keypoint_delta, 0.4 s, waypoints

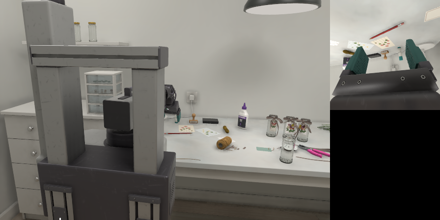R 37 357 1245, 15 88 46, -95 0 32, 80. Base. Camera 397, 0 25 97, 100 -1 0

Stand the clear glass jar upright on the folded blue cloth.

R499500500501500500501501500 B503435500
